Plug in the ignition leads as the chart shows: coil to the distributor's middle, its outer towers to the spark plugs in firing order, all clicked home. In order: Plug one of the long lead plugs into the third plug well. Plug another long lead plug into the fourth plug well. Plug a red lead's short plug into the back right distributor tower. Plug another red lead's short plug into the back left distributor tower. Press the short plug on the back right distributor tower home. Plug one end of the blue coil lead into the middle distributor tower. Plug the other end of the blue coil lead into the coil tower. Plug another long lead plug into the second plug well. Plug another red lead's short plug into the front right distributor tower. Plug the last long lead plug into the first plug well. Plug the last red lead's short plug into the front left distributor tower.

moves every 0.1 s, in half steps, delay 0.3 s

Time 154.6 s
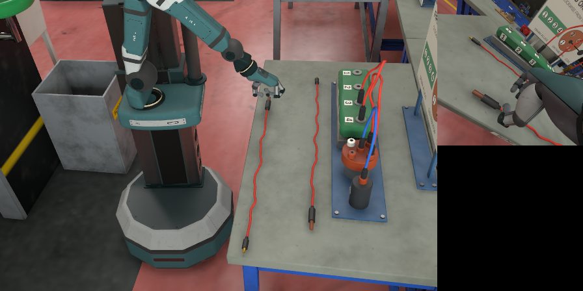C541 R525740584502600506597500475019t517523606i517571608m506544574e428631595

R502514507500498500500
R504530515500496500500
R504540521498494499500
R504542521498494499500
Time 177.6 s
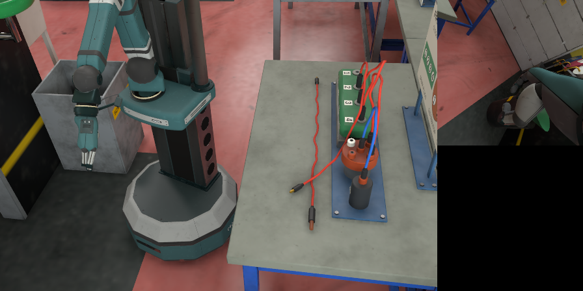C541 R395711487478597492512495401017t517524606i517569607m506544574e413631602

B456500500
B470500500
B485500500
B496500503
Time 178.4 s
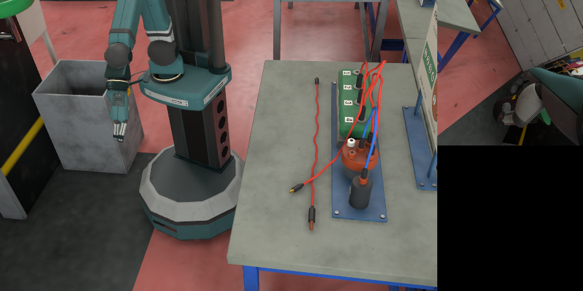C541 R409711509478597492512494401017t517524606i517569607m506544574e427631624

B500500538
B500500544
R502500501 B500500551
B500500557
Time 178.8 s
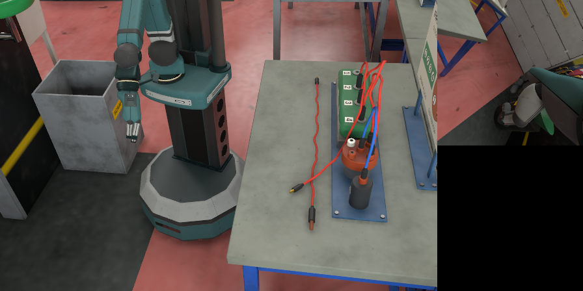C541 R422711507479597490521495402017t517524606i517569607m506544574e429631623

R501500498 B500500562
B500500567
B500500572
R502500501 B500500576
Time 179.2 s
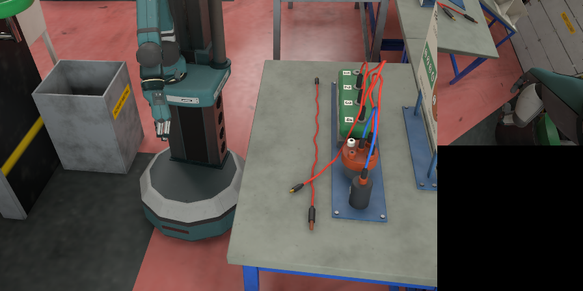C541 R446711507481597487536495407017t517524606i517569607m506544574e434631622

B500500580
B500500583
B500500585
B500500586
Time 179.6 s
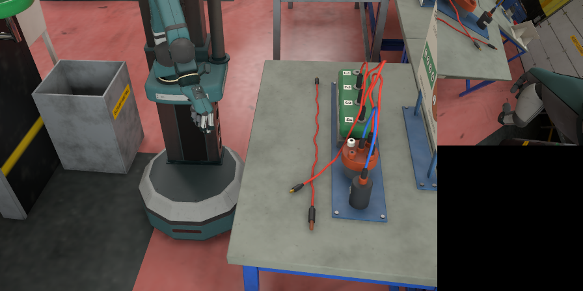C541 R473711511484597483553495416017t517524606i517569607m506544574e438631622

R500500500500500500500 B500500587
B500500587
B500500587
B500500586
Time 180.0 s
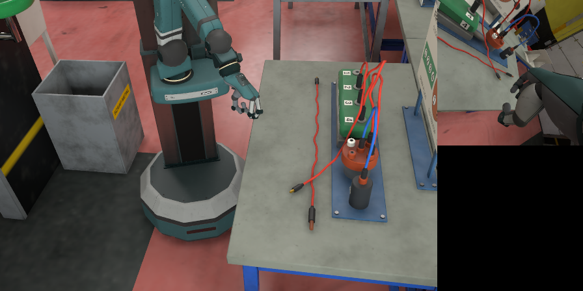C541 R507711525488597480573495432017t517524606i517569607m506544574e445631624

B500500585
B500500583
B500500580
B500500576
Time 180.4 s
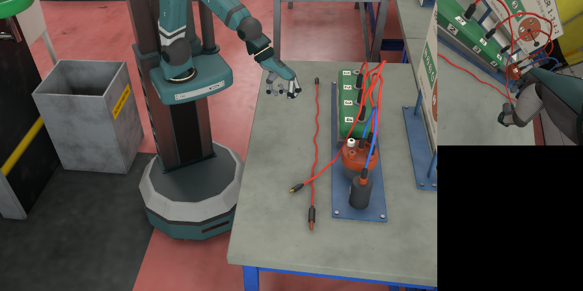C541 R536711546494597478587495452017t517524606i517569607m506544574e452631627

B500500572
B500500566
B500500561
B500500556
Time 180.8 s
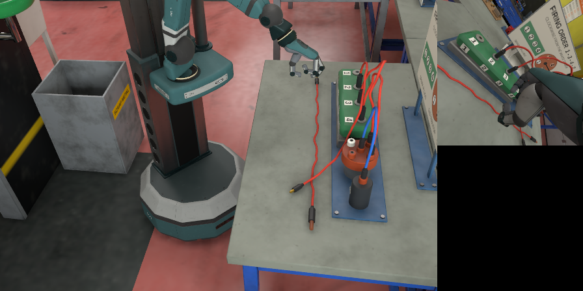C541 R559711575500597477597495476017t517524606i517569607m506544574e458631632

B500500550
B500500544
R498500499 B500500537
B500500530
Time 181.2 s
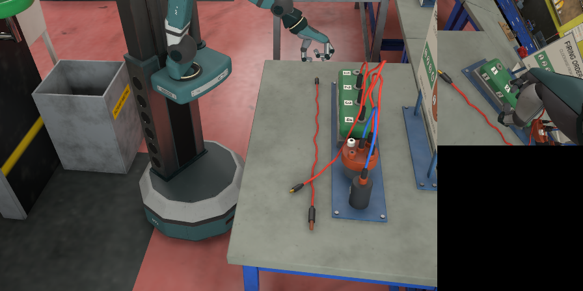C541 R570711597503597477600495492017t517524606i517569607m506544574e461631636

B500500523
B500500515
R500498497 B500500508
hold
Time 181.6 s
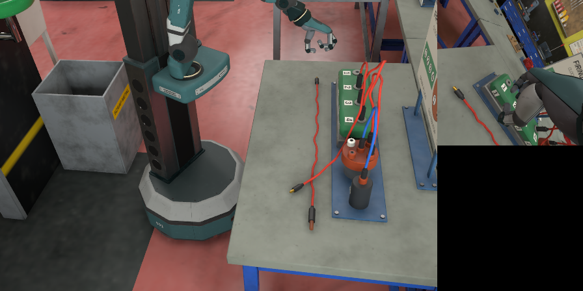C541 R574711608505597477600495501017t517524606i517569607m506544574e462631638

R500500500
hold
hold
R498500496
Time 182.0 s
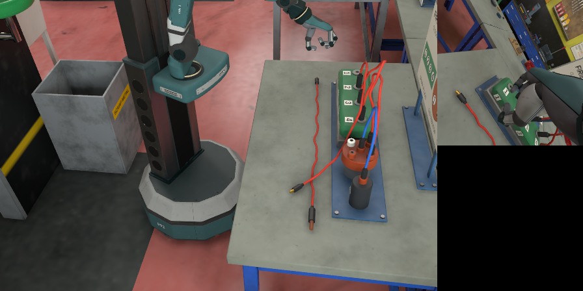C541 R575711611506597477600495503017t517524606i517569607m506544574e463631639

R492504477500506500500
R486508452502512501500
R479514424502518501500
R474516405502522501500
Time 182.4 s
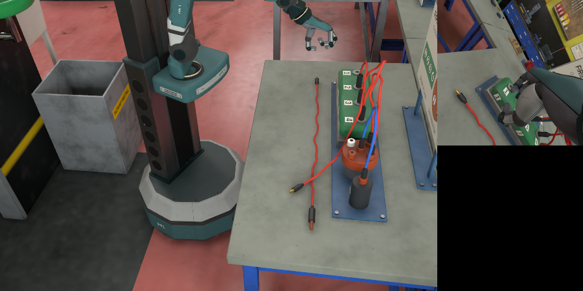C541 R575711609506597477600495501017t517524606i517569607m506544574e462631638

R469518394502526501500
R467518390502526501500
R466520389502526501500
R466520389500526500500
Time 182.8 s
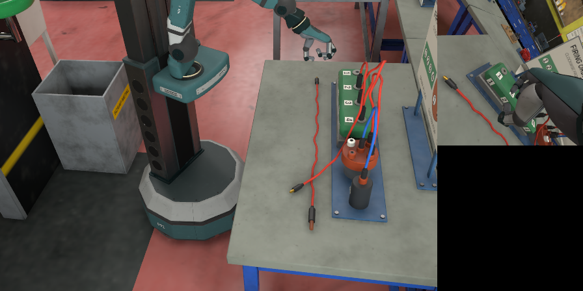C541 R570714594502598478599495488017t517524606i517569607m506544574e463632637

R465520386500524500500
R465518386500524500500
R465518386502524501500
R464520388502524501500
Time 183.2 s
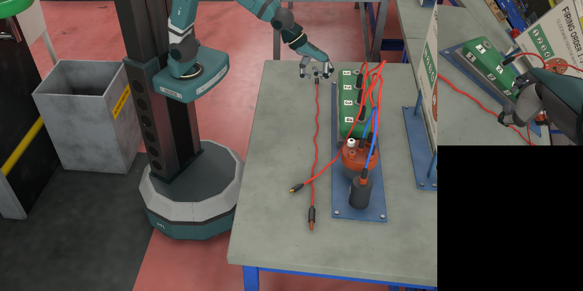C541 R563719570497598480595496468017t517524606i517569607m506544574e468633630

R464520388500522500500
R464520388500522500500
R464520388500522500500
R466520389502520501500
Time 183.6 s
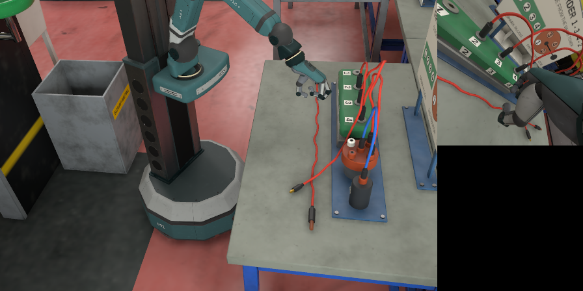C541 R557722550494598482589497454017t517524606i517569607m506544574e471635623

R466518389502520501500
R466518389500520500500
R464520391500518500500
R464520391500518500500
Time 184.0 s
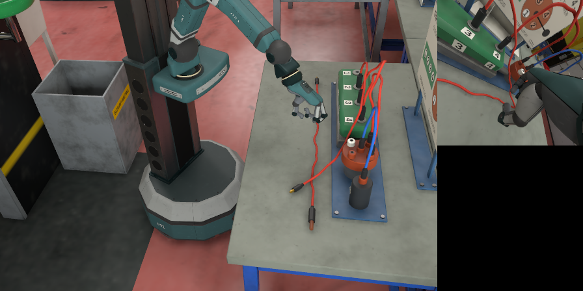C541 R551726528491598485581499441017t517524606i517569607m506544574e476640612

R464520391500516500500
R466520392500516500500
R468526396501516498500
R468530406501514498500
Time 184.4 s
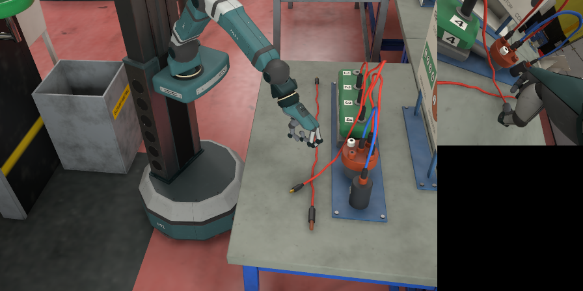C541 R544730505489599488572499431017t517524606i517569607m506544574e479648599

R475538436498508499500
R486538469498504499500
R494524491
R498510496
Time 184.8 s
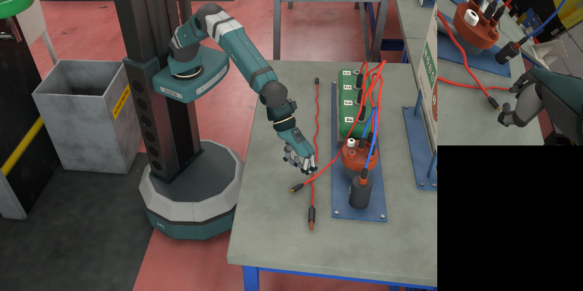C541 R538736485488599491565501424017t517524606i517569607m506544574e481660586

hold
hold
hold
hold
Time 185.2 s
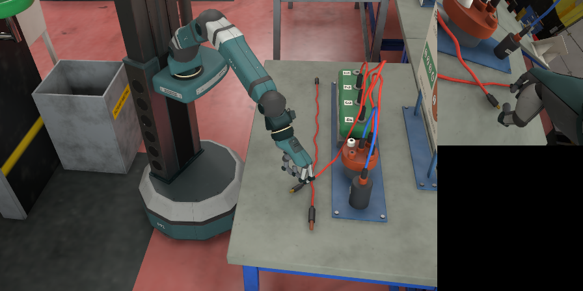C541 R536740483489599490564500423017t517524606i517569607m506544574e481664582

R500498503
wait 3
R508522503500498500500
R512544507
R512556507500498500500
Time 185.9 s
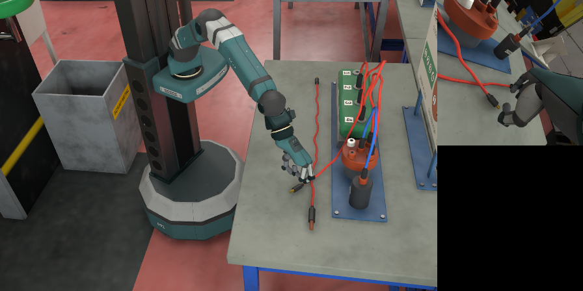C541 R537740483489599490564500423017t517524606i517569607m506544574e481663583

R508552506
R503544502
R498532499
R498518499
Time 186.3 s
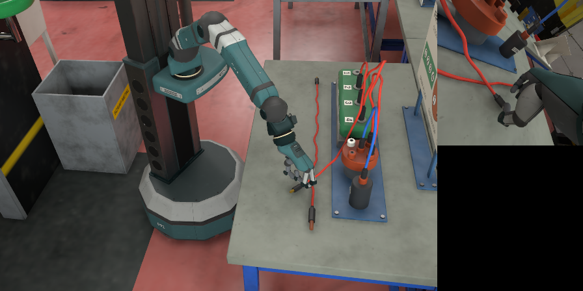C541 R539749484489599490565500424017t517524606i517569607m506544574e483666581

hold
R500500500
Rt500505500i500496501
hold
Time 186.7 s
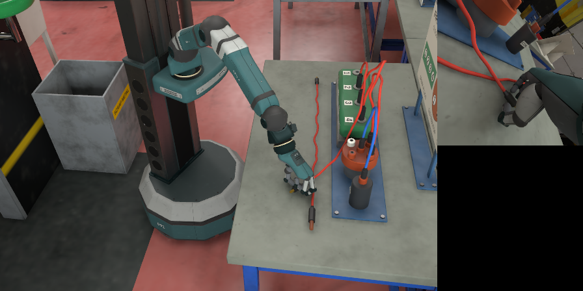C541 R539755484489599490565500424017t517524606i517569607m506544574e483668580

Ri500495500
Ri501495500
R500500500t501502500i501495500
Ri501495500
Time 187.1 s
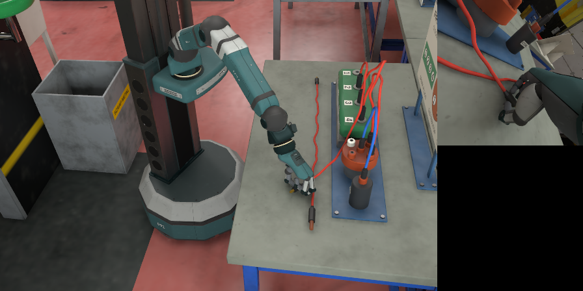C541 R539755484489599490565499424011t517529607i517565608m507544574e483668580

Rt500503500i500495500
Rt500503500i500495500
Rt500502498i500497498
Rt501511494i502490493m500500498
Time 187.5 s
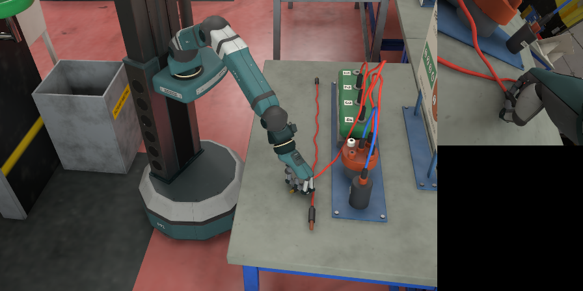C541 R539755484489599490565500424006t518530607i518560608m507544574e483668580

Rt502519489i504483488m500500497
Rt502520489i504482488m500500497
Rt502520489i504481488m500500497
Rt503520489m500500497
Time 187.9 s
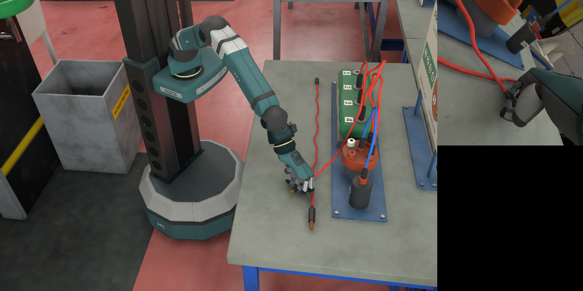C541 R539755484489599490565500424003t518533605i519558607m507544573e483668580

Rm500500497
Rm500500497
hold
R500496500i504480487m500500497
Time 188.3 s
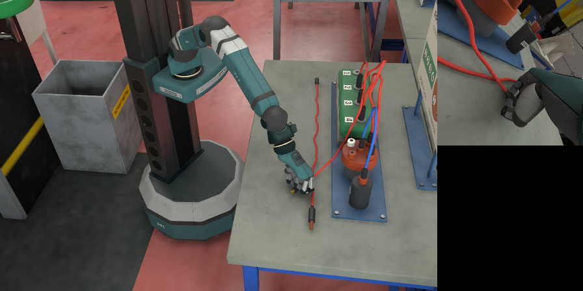C541 R539755484489599490565500424001t518534605i519558607m507544569e483668580

R502476501
R505452504500502497500
R510442507498508489500m500501498
R516444509497516480500
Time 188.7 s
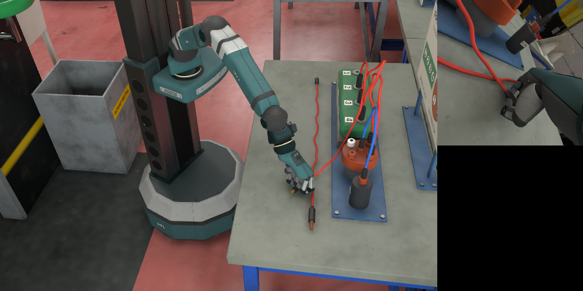C541 R539754484489599490565500424001t518534605i519558607m507544566e483668580

R518456509498522476500
R518468509499524472500
R520476510498524469500
R519476512498522469500
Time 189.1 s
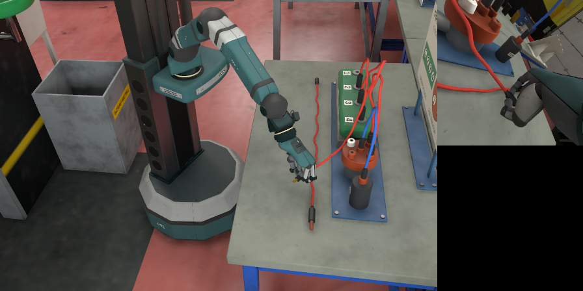C541 R542742486500599489556491418002t518534606i519558607m507545563e482661585

R519476512498522469500
R520476510500520467500
R520478510500520467500
R520478510500518467500
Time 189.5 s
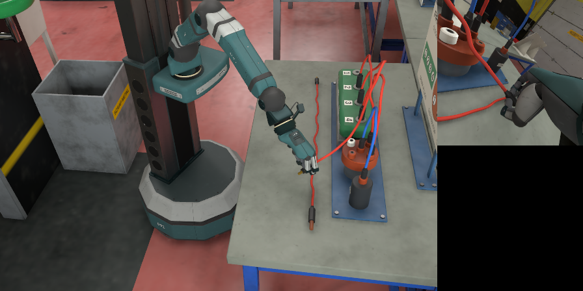C541 R547736488520597486538479410002t518534606i519558607m507545563e480657589

R519478512501518466500
R519478512502518464500
R520478510502516464500
R520480510502514464500
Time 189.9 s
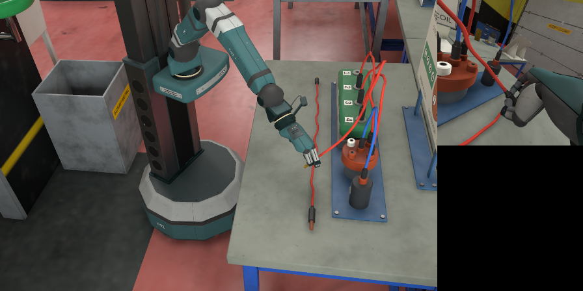C541 R551732489538591483521473406002t518534606i519558607m507545563e480654591

R520480510504514465500
R519478512505512464500
R520478510503512462500
R520480510503510462500
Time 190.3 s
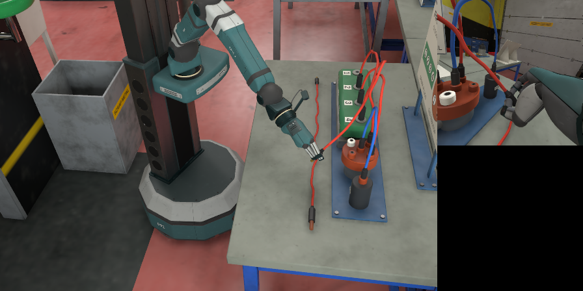C541 R556726492560577478501472404002t518534606i519558607m507545563e480652594

R520482510505508464500
R520482510505508464500
R520482510506506462500
R520482510506506462500
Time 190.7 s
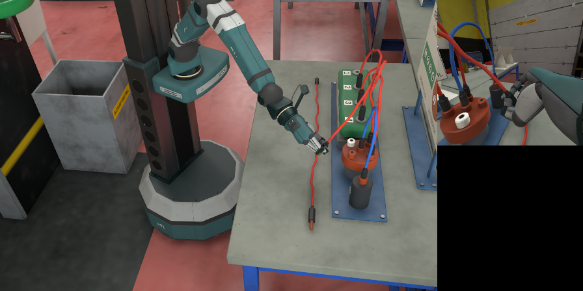C541 R560722493575561475488476404002t518534606i519558607m507545563e480652595

R521480508506504462500
R523482510506504462500
R524484508506502462500
R526486505508500463500
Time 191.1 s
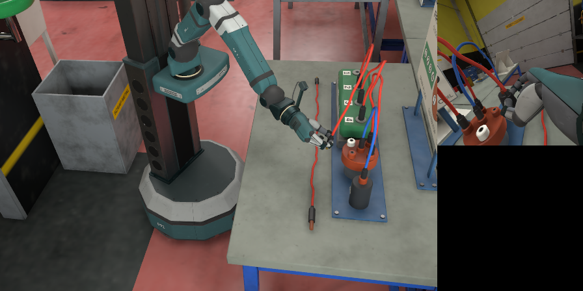C541 R566716495589537473477486404002t518534606i519558607m507545563e483653595

R539496492507498470500
R550508480504498478500
R549516474501498488500
R538516476501498496500
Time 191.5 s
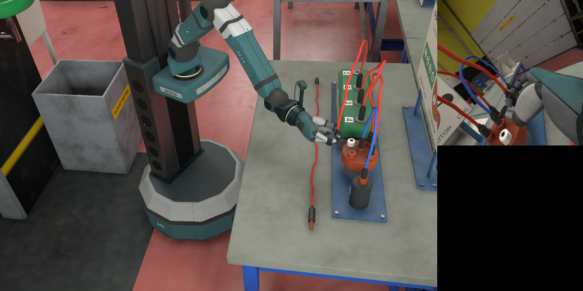C541 R572713496595515474474498403002t518534606i519558607m507545563e486656593

R521508486
R506504495
hold
hold
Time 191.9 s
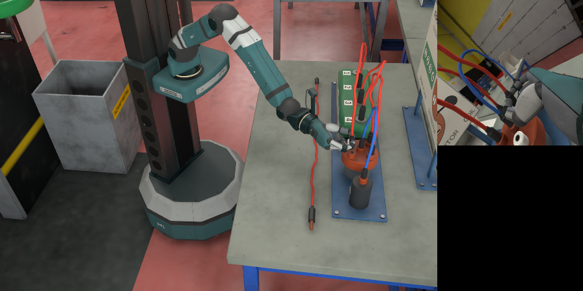C541 R580716492596510476476500403002t518534606i519558607m507545563e491663590

hold
hold
hold
hold
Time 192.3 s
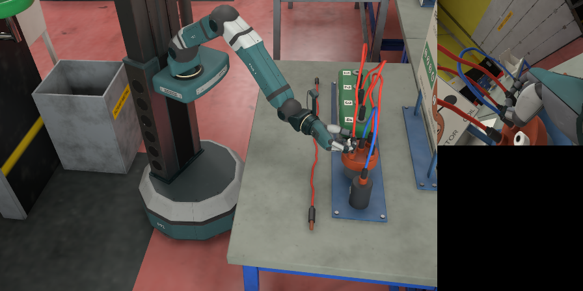C541 R581716492596510476476500403002t518534606i519558607m507545563e491664589

hold
hold
hold
R500502500501500506500
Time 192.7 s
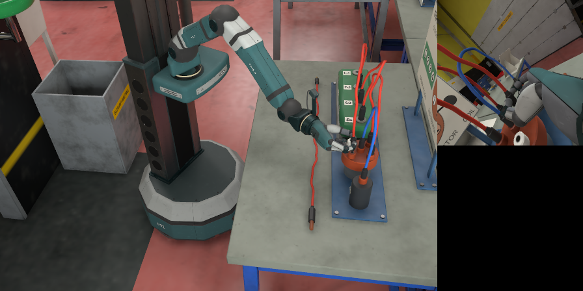C541 R581716492596510476476500403002t518534606i519558607m507545563e491664589

R500504500501500508500
R500502500502500511500
R500504500503500512500
R500504500503498512500
R502506501502498511500
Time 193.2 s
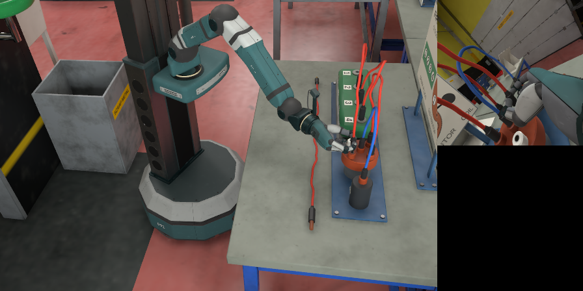C541 R581717492596514476476499403002t518534606i519558607m507545563e491664589

R500508500501498508500
R500512500501500506500
R500512500
R500512500
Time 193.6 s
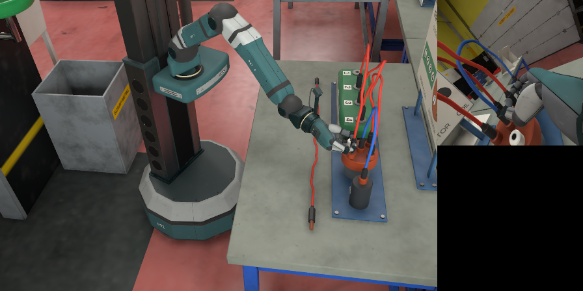C541 R581718492595523477477499403002t518534606i519558607m507545563e491662590

hold
hold
hold
hold
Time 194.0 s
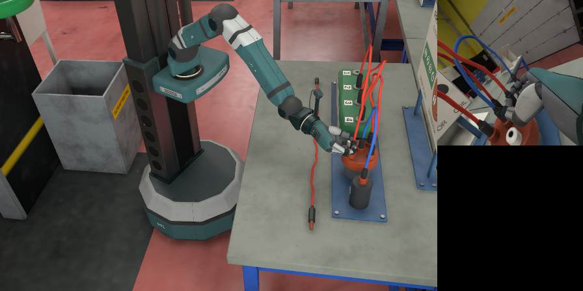C541 R581720492594524477477498403002t518534606i519558607m507545563e491663589

R499514502
R500522503
R500530503
R503530502
R502530501
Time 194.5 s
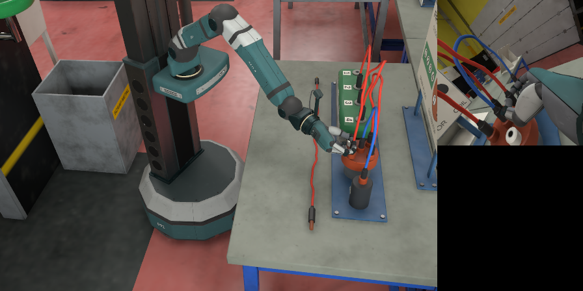C541 R581721492594524477477498403002t518534606i519558607m507545563e491664589

hold
hold
hold
R500512503
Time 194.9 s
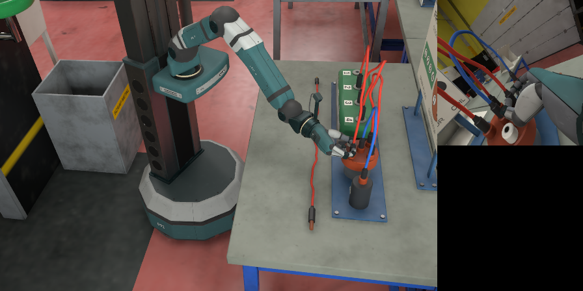C541 R581723492595523477477498403002t519535605i519558607m507545563e492665588

R502506501503500500500
R502500501
R502496501
hold
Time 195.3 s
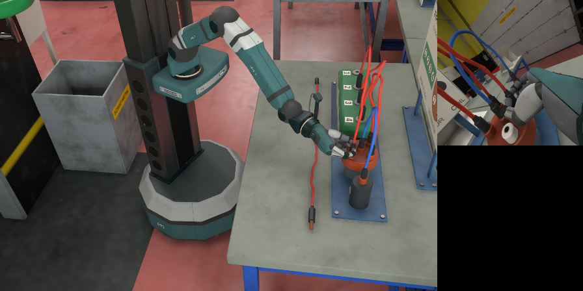C541 R581723492594524477477498403002t519535605i519558607m507545563e492665589

hold
hold
Rt502512494i502487492
Rt500502499i500497499
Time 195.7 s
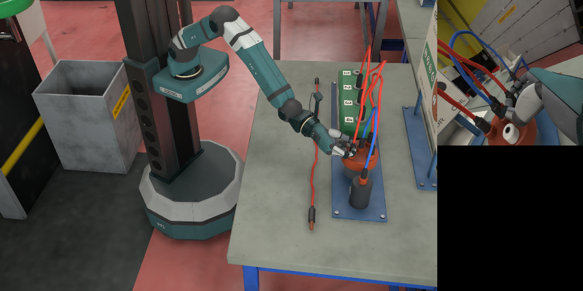C541 R581723492594524477477499403002t518535605i519558607m507545563e492664589

Rt500498500i499501500
Rt500496501i498503500
R500498497t500492500i499507499m500500502
Rt499492500i498508499m500499505
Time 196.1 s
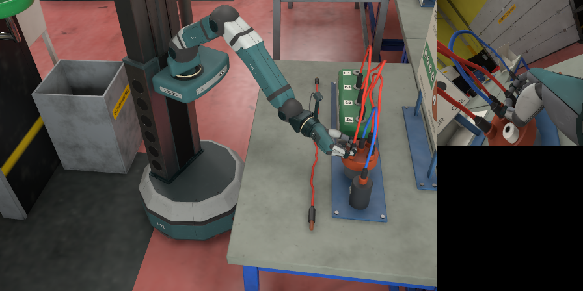C541 R581722492595524477477499403003t518534606i519560608m507545563e492664589

Rt499496500i498506500m500498507
Ri499502500m500499507
R490498503m500500506
R471494508500502500500i500499500
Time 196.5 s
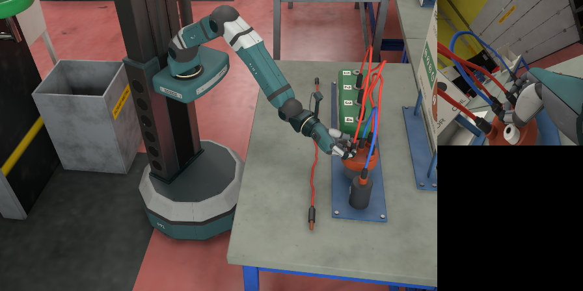C541 R581722492595524477477499403014t517526606i518567607m507544567e492664589

R454490511500504500500t501501500
R450490513500504500500
R462492511500504500500
R481494506
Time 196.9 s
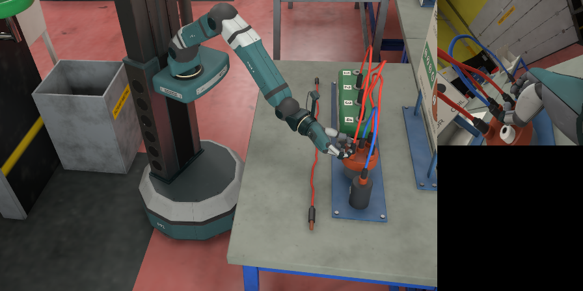C541 R577721493594524476476499403014t517526606i517567607m507543573e490662590

R494498501
hold
hold
R498500496497500508500
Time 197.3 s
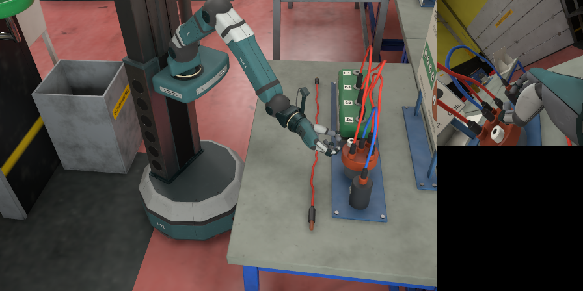C541 R570720494594524474474499404013t518527606i517567607m507543574e486658592

R496502492492498517500
R491502488489498524500
R490504487486496529500
R489504484486496532500
R489504484485494534500t500499500i500501500
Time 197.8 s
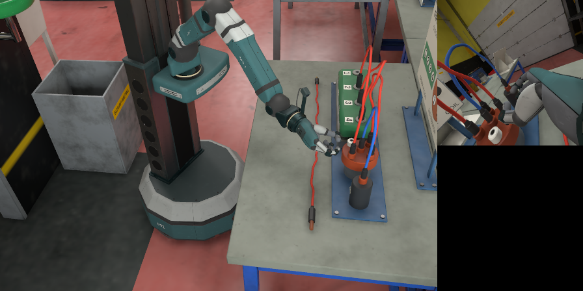C541 R570720493592528474474495403013t518527606i517567607m507543574e486657592

R489504484485494534500
R489504484485494534500
R489504482485492534500
R488506483485492534500
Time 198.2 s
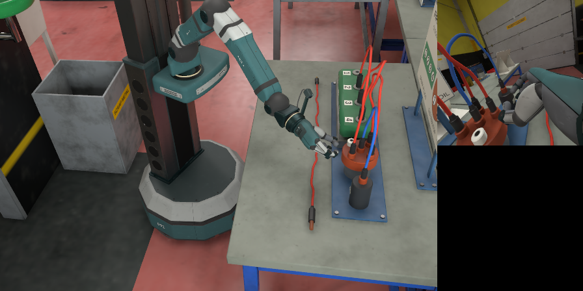C541 R567722490585545473480480404013t518527606i517567607m507543574e485657591

R489504484488492533500
R491504486488492533500t500499500i500501500
R490504483485490534500
R489506484485490534500
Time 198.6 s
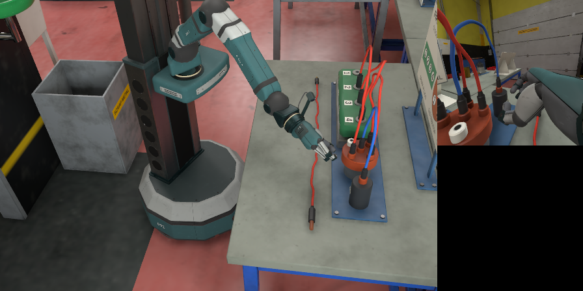C541 R565723487573562471492465406014t517526606i517568607m507543574e484657590

R489506484488490533500
R489506484488490533500
R490506483488488533500
R492506484488488533500
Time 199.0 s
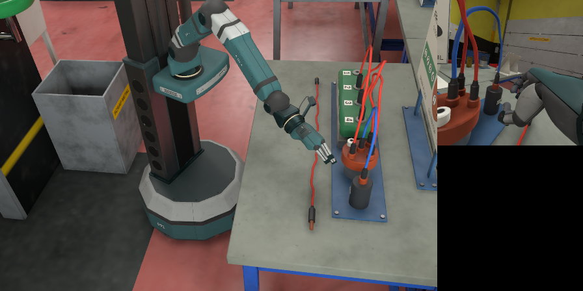C541 R562725483556576468511455411016t517525606i517569607m507543574e483659589

R491506486488488533500
R489506484486486532500t500499500
R489508484489486532500
R492508484489486532500i500501500
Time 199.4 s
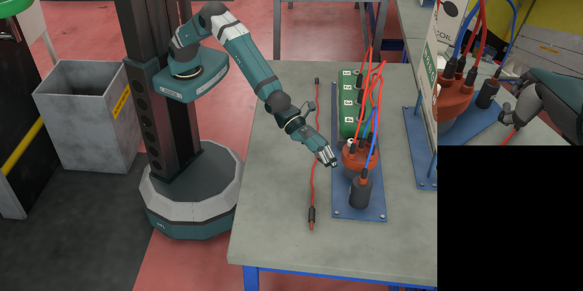C541 R560727480542584466527453416016t517525606i517569607m507543574e484660588

R492508484489486532500
R491508486489484532500
R491508486489484532500
R491508486489484532500t499499500
